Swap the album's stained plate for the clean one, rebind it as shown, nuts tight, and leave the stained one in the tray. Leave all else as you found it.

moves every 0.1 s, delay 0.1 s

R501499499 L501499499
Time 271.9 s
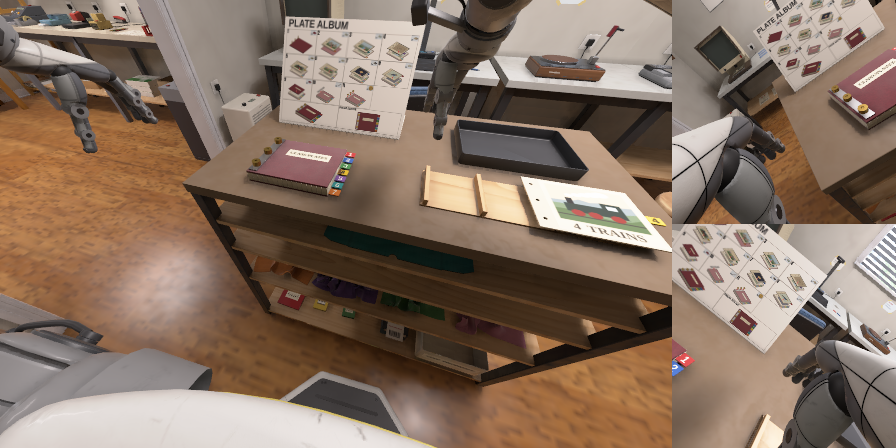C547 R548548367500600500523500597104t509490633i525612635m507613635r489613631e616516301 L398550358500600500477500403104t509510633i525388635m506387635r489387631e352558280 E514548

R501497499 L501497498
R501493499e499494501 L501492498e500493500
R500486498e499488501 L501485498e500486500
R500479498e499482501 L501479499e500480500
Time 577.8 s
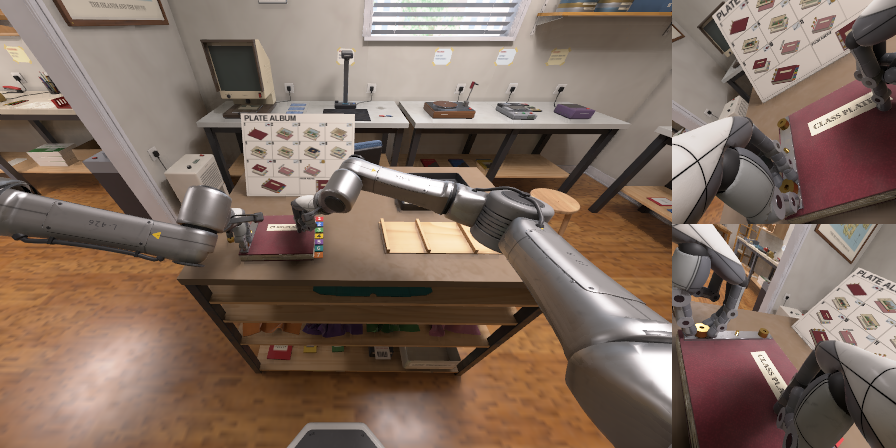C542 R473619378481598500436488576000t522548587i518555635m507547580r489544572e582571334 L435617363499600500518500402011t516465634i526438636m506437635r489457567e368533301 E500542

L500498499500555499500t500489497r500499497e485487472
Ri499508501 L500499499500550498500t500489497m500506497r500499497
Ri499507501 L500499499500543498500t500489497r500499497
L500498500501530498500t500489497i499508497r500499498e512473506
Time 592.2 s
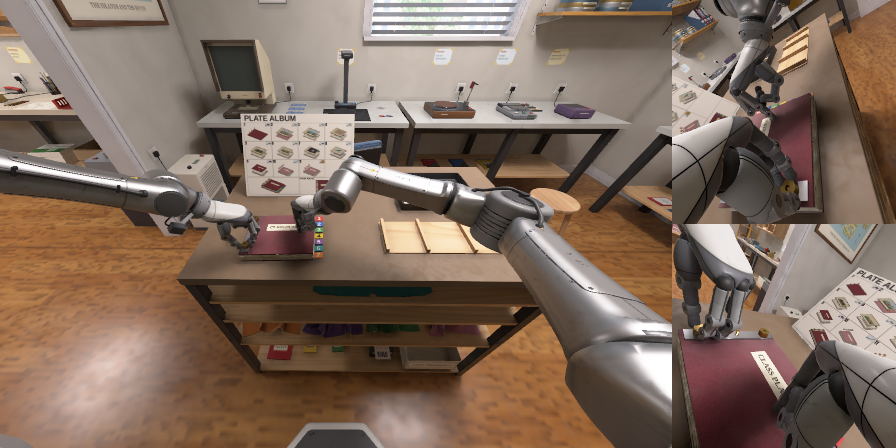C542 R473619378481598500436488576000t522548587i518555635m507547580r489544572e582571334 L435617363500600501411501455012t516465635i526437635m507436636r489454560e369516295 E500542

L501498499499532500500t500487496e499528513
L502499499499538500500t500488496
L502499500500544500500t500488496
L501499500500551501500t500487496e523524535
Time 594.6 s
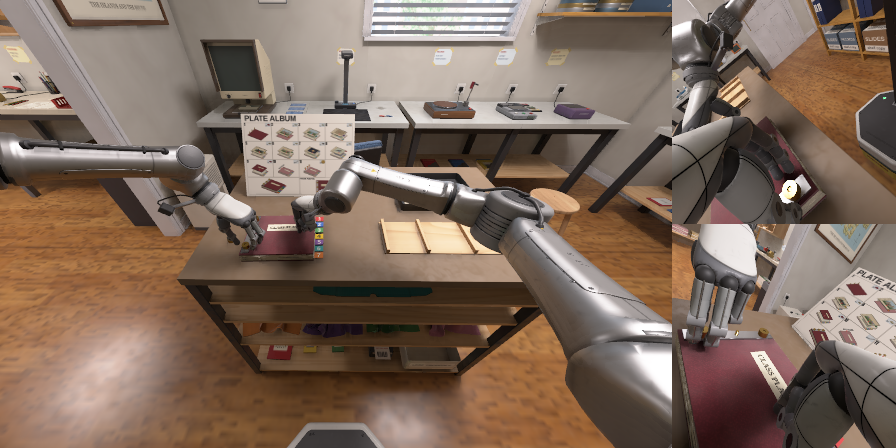C542 R473619378482598500436488576000t522548587i518555635m507547580r489544572e582571334 L435616363499600500400499504034t514475634i526425635m507424636r489457570e371528302 E500542

L500499499501467500500
L500500499500471500500
L500500499501474500500
L500499500501479500500e512474500
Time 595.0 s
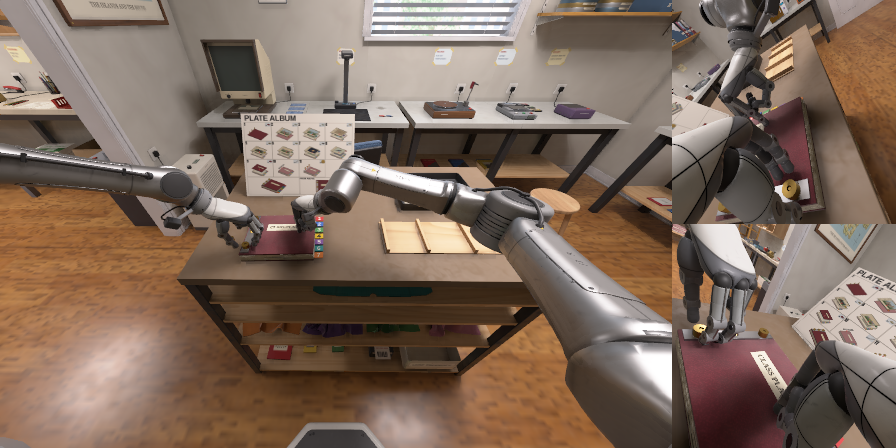C542 R473619378481598500436488576000t522548587i518555635m507547580r489544572e582571334 L435616363500600499409500459034t514475634i526425635m507424636r489457571e369518296 E500542

L500498500501484500500e509484501
Ri498508501 L502500498500487500500
L504500496500488499500
L503500497500481500500
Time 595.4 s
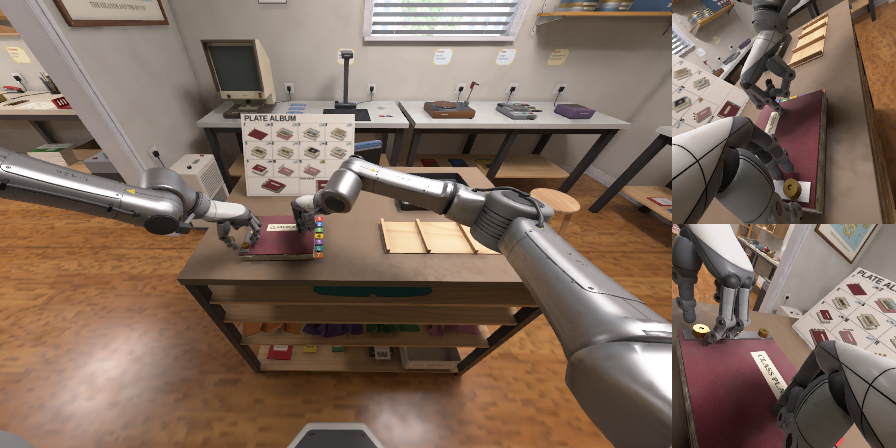C542 R473619378481598500436488576000t522548587i518555635m507547580r489544572e582571334 L435616363500600499421499439034t514475634i526425635m507424636r489457571e372510295 E500542

L499501499500471500500
Ri499507501 L498500501501463500500
L500499501502459500500t500499500m499502500
L501499501502454500500t501495500i500504500m499505500
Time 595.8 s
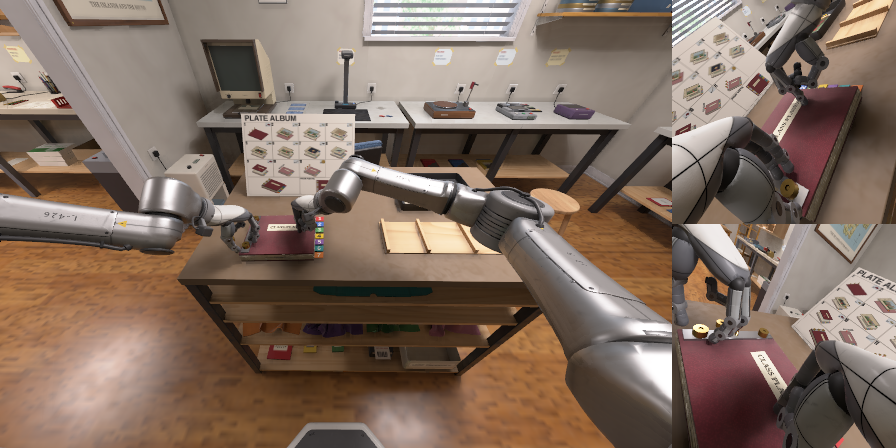C542 R473619378482598500436488576000t522548587i518554635m507547580r489544572e582571334 L435616362500600499453499412034t514475634i526425635m507424636r489457571e363526289 E500542

L501499500501449500500t501494500i500505500m500506500e511515523
L501500500500446500500m500506499
L501501500500444501500t501495500i500505500m500506499e531507543
L501502499500442501500t501496500i500505500m500506500
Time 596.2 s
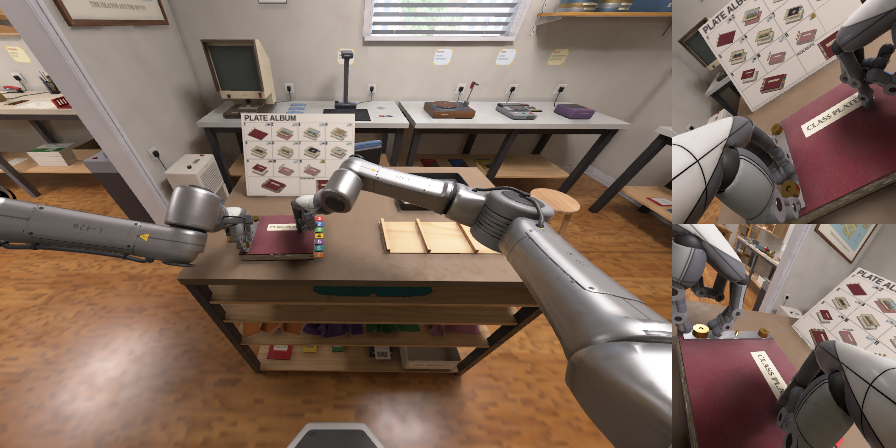C542 R473618378482598500436488576000t522548587i518554635m507547580r489544572e582571334 L435616363502600500524499403022t515469634i526430635m507431635r489457571e365533297 E500542

L501501499500443502500t501496500i500505500e541503545
L501500499499459502500t501495500i500505500m500505500
L501500499499481503500t500500499i500505500m500500499
Li500505500
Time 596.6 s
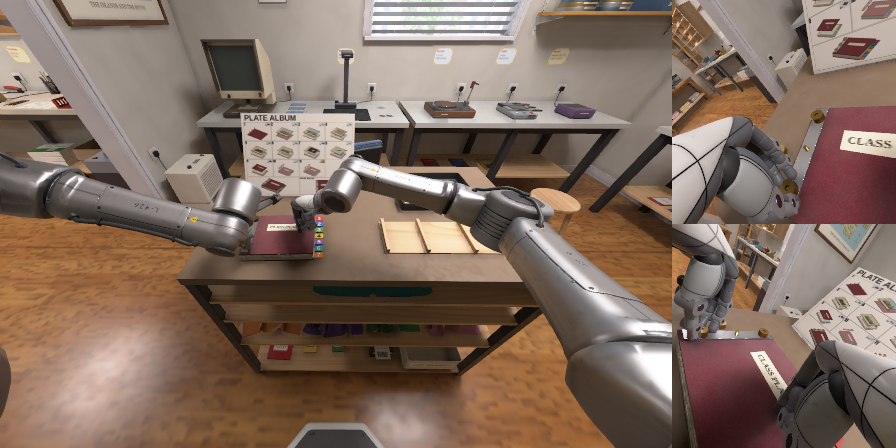C542 R473618378481598500436488576000t522548587i518554635m507547580r489544572e582571334 L435617363502600501579500439015t516466635i526436636m507435636r489457571e378534312 E500542

L500500498t500497499i499501500m500502499
Lt501491499i499502499m500505499r500500499
L501500499499517500500t501491499r500500497
L500499500499540500500t501492498i499504498
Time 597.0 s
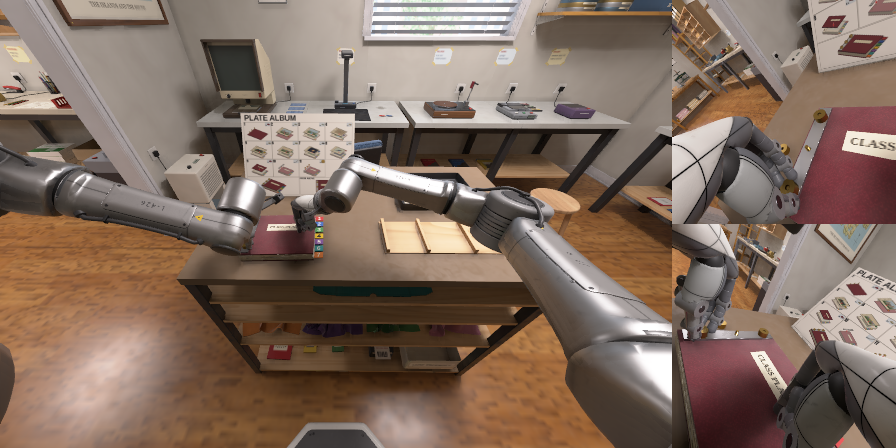C542 R473618378481598500436488576000t522548587i518554635m507547580r489544572e582571334 L435617363500600501579501438013t516465634i526436636m507435636r489456570e380535313 E500542

Ri498508501 L499499499500554500500t501492498m500506498r500500497e463497461
L500499499500559500500t501490497i499505498r500500497
L500499499500559499500t501489497r500500497
L500499499500558499500t501488496m500506497r500500497e476491463
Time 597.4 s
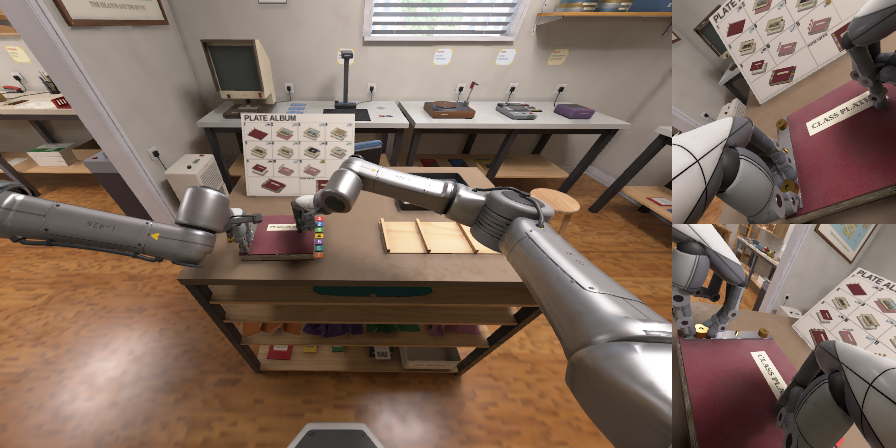C542 R473619378481598500436488576000t522548587i518554635m507547580r489544572e582571334 L435617363499600499515499401012t516464634i526437635m507436636r489456566e368534300 E500542

L500498499501555499500t501488496r500499497
L501499499501549498500t501489497i499506498r500499497
L501499500500541498500t501489497m499507497r500499497e508473500
L502498500500534499500t500489497r500499498
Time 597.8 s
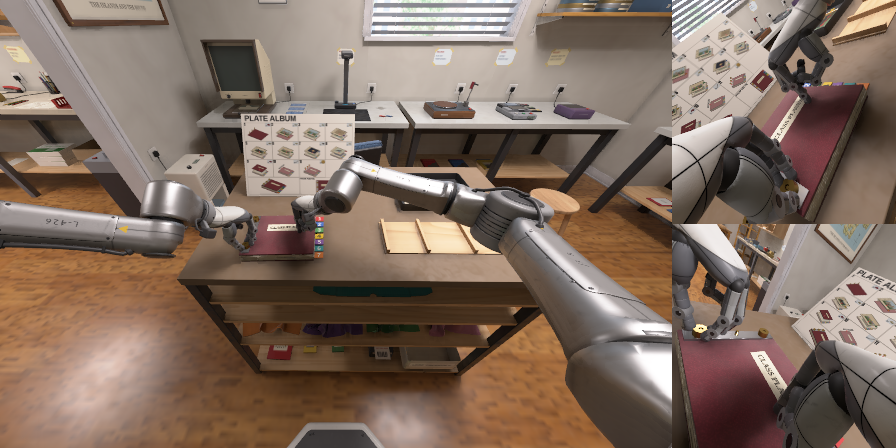C542 R473619378482598500436488576000t522548587i518554635m507547580r489544572e582571334 L435617362499600500444499417011t516464634i526437635m507435635r489455563e361529289 E500542

L502499500500529499500t500489497
L500498501500522500500t500489497i498505499r500498499e530461520
L500498501501517501500t500488497i499504499
L501499500500516501500t500488497
